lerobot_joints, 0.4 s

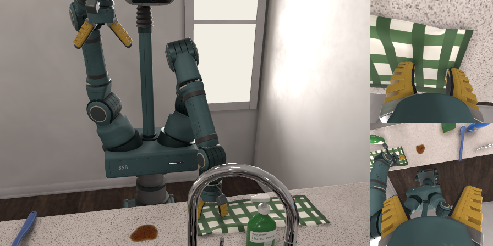R joints -65 15 -50 70 -8 105 14, 444 -138 522, 0 0 -100, 0 -100 0, 87. L joints -37 53 -45 110 27 32 -21, 524 145 17, 0 0 -100, -4 -100 0, 59. Torso joints 154. Camera 1304 -86 625, -92 18 -35, 19 98 0
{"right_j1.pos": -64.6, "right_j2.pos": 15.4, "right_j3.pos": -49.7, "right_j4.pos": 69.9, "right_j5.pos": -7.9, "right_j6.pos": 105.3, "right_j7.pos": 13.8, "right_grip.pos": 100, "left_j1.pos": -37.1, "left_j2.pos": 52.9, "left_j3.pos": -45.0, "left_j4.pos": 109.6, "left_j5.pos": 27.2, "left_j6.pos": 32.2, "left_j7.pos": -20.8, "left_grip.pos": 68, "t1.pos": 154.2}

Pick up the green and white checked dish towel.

{"right_j1.pos": -64.4, "right_j2.pos": 15.6, "right_j3.pos": -49.7, "right_j4.pos": 69.8, "right_j5.pos": -7.7, "right_j6.pos": 105.3, "right_j7.pos": 13.6, "right_grip.pos": 100, "left_j1.pos": -36.1, "left_j2.pos": 53.7, "left_j3.pos": -44.1, "left_j4.pos": 109.4, "left_j5.pos": 27.6, "left_j6.pos": 31.3, "left_j7.pos": -21.1, "left_grip.pos": 66, "t1.pos": 154.1}
